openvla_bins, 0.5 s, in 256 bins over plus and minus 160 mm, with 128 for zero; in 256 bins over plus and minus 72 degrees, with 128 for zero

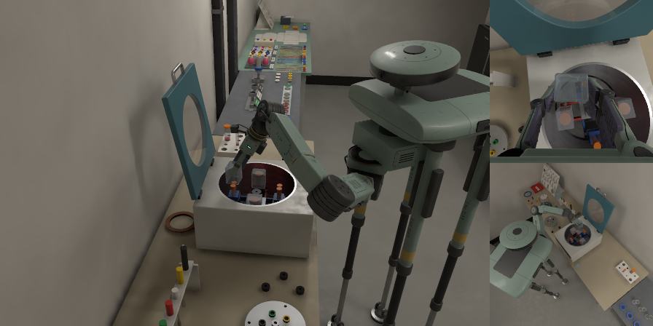R -28 13 1413, -44 70 56, 29 -48 83, 52. Base. Camera 1036, 0 -86 -52

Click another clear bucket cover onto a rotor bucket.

142 121 163 130 113 124 85 128 128 128
